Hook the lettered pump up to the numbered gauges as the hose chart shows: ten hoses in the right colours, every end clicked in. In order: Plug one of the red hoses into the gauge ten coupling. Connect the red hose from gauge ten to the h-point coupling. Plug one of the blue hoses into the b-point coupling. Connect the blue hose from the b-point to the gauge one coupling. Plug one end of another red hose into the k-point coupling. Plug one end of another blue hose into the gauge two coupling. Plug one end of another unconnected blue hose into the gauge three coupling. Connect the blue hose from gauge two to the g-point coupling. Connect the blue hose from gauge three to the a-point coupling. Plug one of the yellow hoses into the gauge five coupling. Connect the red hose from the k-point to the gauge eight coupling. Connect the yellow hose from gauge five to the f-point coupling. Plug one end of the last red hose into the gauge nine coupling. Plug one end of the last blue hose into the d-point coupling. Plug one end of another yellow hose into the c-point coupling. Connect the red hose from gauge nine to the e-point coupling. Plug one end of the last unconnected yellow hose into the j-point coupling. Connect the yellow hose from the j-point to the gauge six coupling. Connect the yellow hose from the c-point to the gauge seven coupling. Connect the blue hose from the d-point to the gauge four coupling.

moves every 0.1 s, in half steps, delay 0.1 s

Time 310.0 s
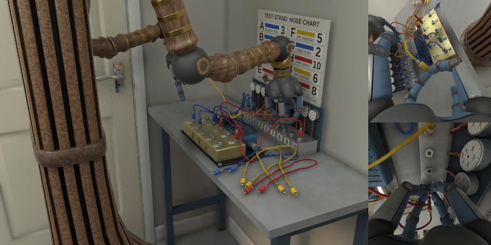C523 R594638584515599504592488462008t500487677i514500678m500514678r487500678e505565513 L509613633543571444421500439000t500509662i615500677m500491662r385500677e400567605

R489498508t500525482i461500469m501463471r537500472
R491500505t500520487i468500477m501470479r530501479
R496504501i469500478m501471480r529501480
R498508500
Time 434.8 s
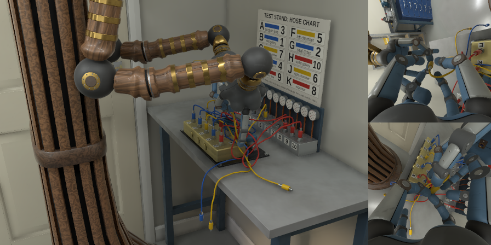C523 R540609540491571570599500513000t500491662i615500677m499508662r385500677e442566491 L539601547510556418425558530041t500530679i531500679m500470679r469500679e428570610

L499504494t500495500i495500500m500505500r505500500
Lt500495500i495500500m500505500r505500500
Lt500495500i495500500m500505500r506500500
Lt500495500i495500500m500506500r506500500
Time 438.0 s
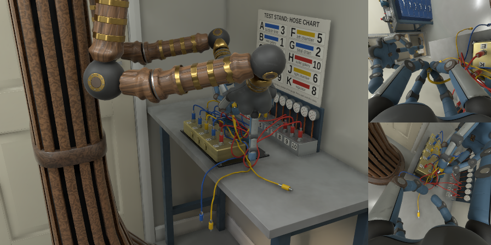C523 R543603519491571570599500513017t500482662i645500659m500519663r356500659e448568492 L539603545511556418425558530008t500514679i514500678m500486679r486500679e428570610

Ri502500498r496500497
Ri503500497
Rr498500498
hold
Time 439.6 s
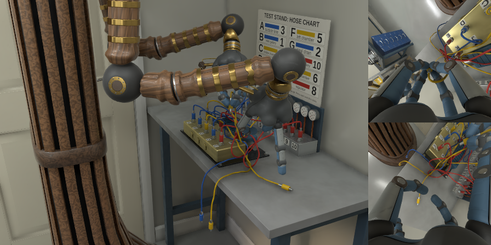C523 R556617512488585551594494532017t500482662i643500660m500519663r354500658e460570492 L538607555492582443464551578007t500513679i513499678m499486679r486500679e441569609

R530532486481486492500 L496504515521526489500
R530534484481486490500 L494504517523526489500
R528534484481486490500 L494506517522526487500
R530532486481486490500 L494506515520528487500
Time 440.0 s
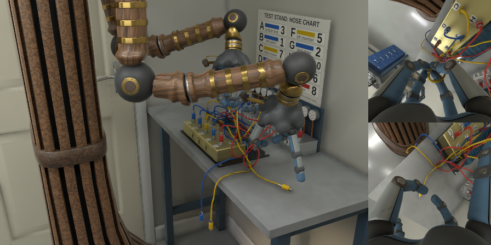C523 R563626508488592538590494544017t500482662i643500660m500519663r354500658e467570493 L538609559490591459485539591007t500513679i513499678m499486679r486500679e445569609

R530532486483486490500 L494506517521526489500
R530534486483486490500 L496506517523526489500
R530534486483486490500 L494506515522526487500
R528534486481486490500 L494506517520526487500
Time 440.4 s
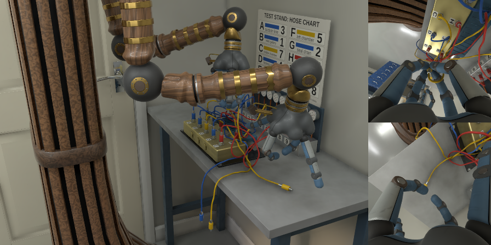C523 R571634504490596525583494555017t500482662i643500660m500519663r354500658e473570495 L537611563492597476508525597007t500513679i513499678m499486679r486500679e445569608

R528534486480486489500 L492508517521526489500
R528532486482488488500 L494512517521526489500
R526530486485488490500 L496530519519526493500t500470478i461501468r543500465
R525528489485488492500 L499550522514524498500
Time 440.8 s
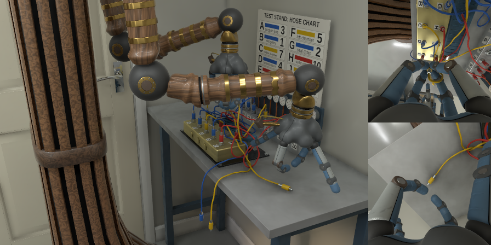C523 R578642500495599511577497564017t500482662i643500660m500519663r354500658e476570497 L537614567497600492529509595007t500513679i513499678m499486679r486500679e443569607

R521524491487490492500 L501566522505516507500
R515518494489492493500 L504572518498506512500
R510514497493496495500 L504564512495500509500t500472480i463501471m501540469r540500468
R506510497496498497500 L501550506t500477485i470501478m501533476r533500476
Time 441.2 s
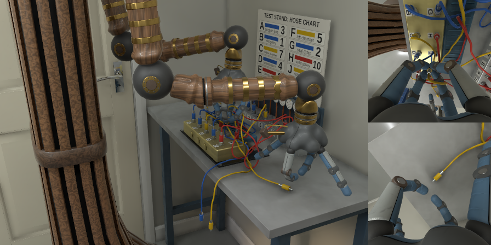C523 R583647497499600502572500570017t500482662i643500660m500519663r354500658e479570498 L538629571490599495538508592007t500513679i513499678m499486679r486500679e445569607

R502506498 L503532506500498500500t500475484i467501476m501535474r536500474
R498504498498498498500 L509520507t500478486i471501480m501532478r532500478
L519510510
L526502513t500475483i467501476m501536474r536500473
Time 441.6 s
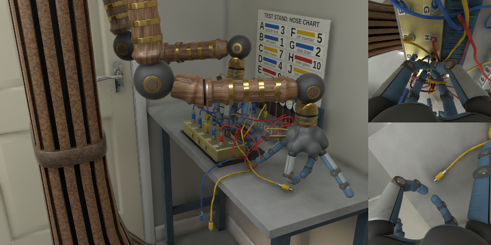C523 R583649496500600500571500571017t500482662i643500660m500519663r354500658e479570498 L540636572489599495537509592008t500514679i513499678m499486679r485500679e447568607

L526496515t500472481i464501472m501539470r540500470
L524496517t500473482i465501473m501538471r539500471e522494495
L526492515t500478486i471501480m501532478r532500478
R498498500 L522490513t500475483i467501476m501535474r536500473
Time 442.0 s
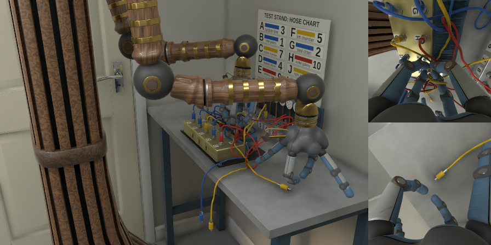C523 R583649496500600500571500571017t500482662i643500660m500519663r354500658e479570498 L546635576489599495537509592008t500513679i513499678m499486679r486500679e452567607

L510484511t500472481i464501472m501539470r540500469
L495478507t500473481i465501473m501538471r539500470
L476482503t500478486i471501480m501532478r532500478
L464492501
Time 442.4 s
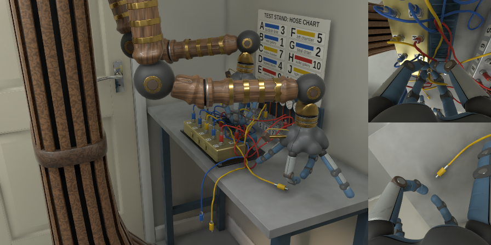C523 R584649496500600500571500571017t500482662i643500660m500519663r354500658e479570498 L548632577490599495537509592008t500513679i513499678m499486679r486500679e454566607

L464500499
L469502498r533500477
L477504497
L488506498
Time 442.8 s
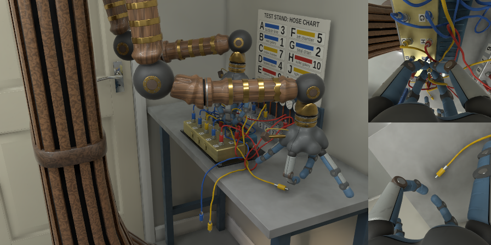C523 R583649496500600500571500571017t500482662i643500660m500519663r354500658e479570498 L541632577490599495537509592008t500514679i513499678m499486679r485500679e447568607

L492504499t500475483i467501476m501535474r536500473
Lt500472481i464501472m501539470r540500469
Lt500470478i461501468m501542466r543500465
hold
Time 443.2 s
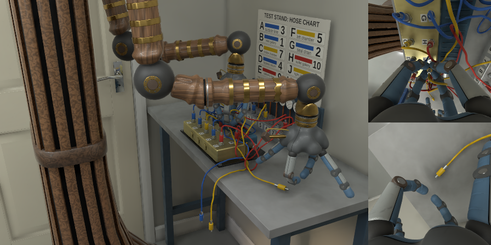C523 R584649496500600500571500571017t500482662i643500660m500519663r354500658e479570498 L540633576490599495537509592008t500513679i513499678m499486679r486500679e446568607

hold
hold
hold
hold
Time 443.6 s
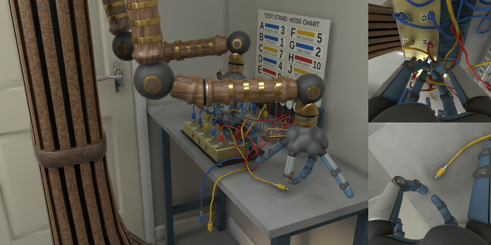C523 R583649496500600500571500571017t500482662i643500660m500519663r354500658e479570498 L540633576490599495537509592007t500513679i513499678m499486679r486500679e446568607

hold
hold
hold
R494500503
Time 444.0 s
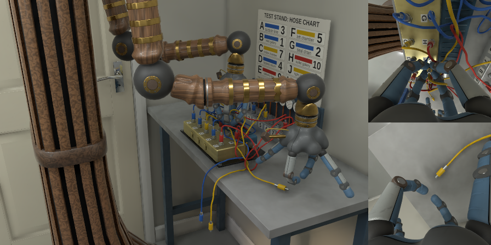C523 R583649496500600500571500571017t500482662i643500660m500519663r354500658e479570498 L540633576490599495537509592007t500513679i513499678m499486679r486500679e446568607

R483510510500492500500 L496506501500500498500
R472520518500486500500 L496514501501500494500
R467528523500482498500 L494516501
R467530525500480498500 L496512501
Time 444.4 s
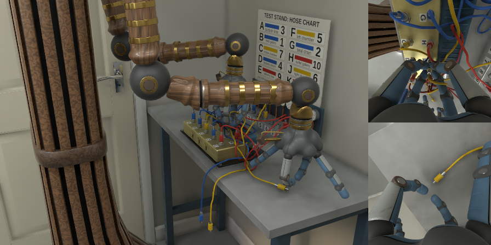C523 R580653499500600500566500575017t500482662i643500660m500519663r354500658e477570497 L540635576492600495538508592007t500513679i513499678m499486679r486500679e445569607

R476530517500486500500 L498510502
R489528508 L500508502t500475483i467501475m501536473r537500472
R496526503 L498508502i468501476m501535474r536500473
R498522500 Lt500473481i464501472m501539470r540500469
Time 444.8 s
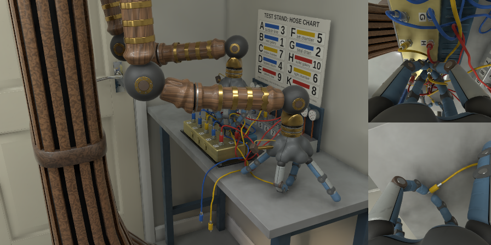C523 R576660502500600499559501581017t500482662i643500660m500519663r354500658e473570496 L540637576492600495538507592008t500513679i513499678m499486679r486500679e445569607

R498510500 Lt500470478i461501468m501542466r543500465
hold
Rt500499501
Rm500501501
Rt500502501i503500498m500498501
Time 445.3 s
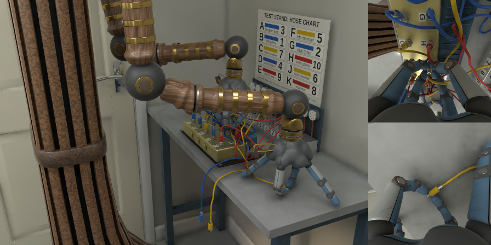C523 R576662502500600500559500581017t500482662i643500660m500518662r354500658e474570496 L540637576492600495538507592007t500513679i513499678m499486679r486500679e444569607

Rt500504501m500496501 L496506503
L496510503
Rt500505500m500495500 L496514503
Rt500503498m500496497 L496514503
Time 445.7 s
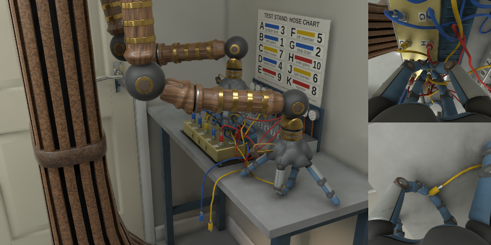C523 R576662502500600500559500581011t500485663i645500658m500515663r354500658e474570496 L540637576492600495538507592007t500513678i513499678m499486679r486500679e444569607

Rt500509492i495500505m500485488r506500505 L496516503
Rt500515486i492500506m500476478r507500506 L496520503
Rt500512490i492500506m500481485r508500506
R500498502t500508495i492500506m500490494r508500506
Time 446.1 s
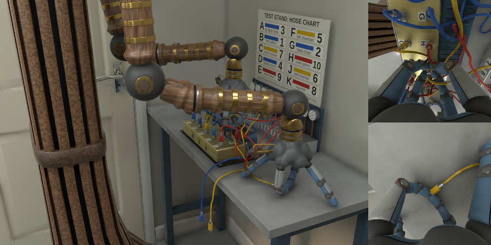C523 R576662502500600500559500581000t500490659i640500662m500509658r359500662e474570496 L540638576492600495538507592007t500513678i513498677m499486679r486500679e445569607

Ri492500506m500488491r508500506
Rt500510493i492500506m500485488r508500506
Rt500512490i492500506m500481483r508500505
Rt500514488m500479480r508500505 L496522503
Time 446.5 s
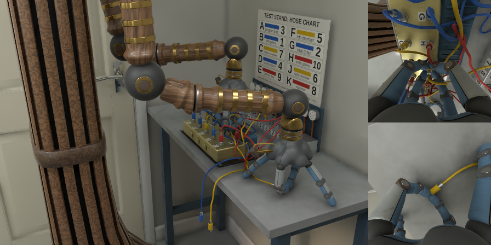C523 R576662502500600500559500581000t500491660i637500664m500509659r363500665e474570496 L540638576492600495538507592007t500513678i513498677m499486679r486500679e445569607

Ri492500505r508500505 L496524501
Rt500515488i492501506m500478480r508500505
hold
hold
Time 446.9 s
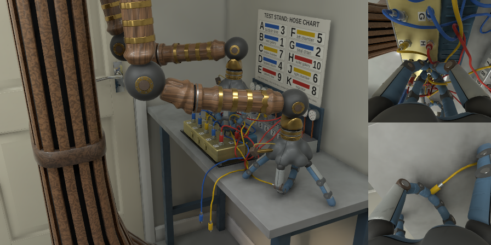C523 R576661502500600500559500581000t500491660i637500665m500509659r365500666e474570496 L540638576492600495538507592007t500513678i513498677m499486679r486500679e445568607

R498498500r508500505 L496518503
R498492500 L496514503
R498488500i492500505r508500505 L496510503
R498488502i493500504r508500505 L496504503
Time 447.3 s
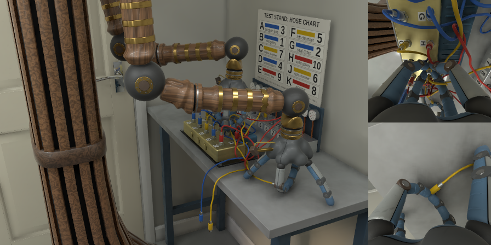C523 R576660502500600500559500581000t500492660i632500669m500508659r370499669e474570496 L540638576492600495538507592007t500513678i513498677m499486679r486500679e445569607

R498490502t500511490i493500504m500482485r508501505 L496500503
R498494500t500508493i492500505m500487490r509501504 L496496503
Rt500504496i491500505m500492495r509500504
Rt500504497i495500503m500493496r508500504
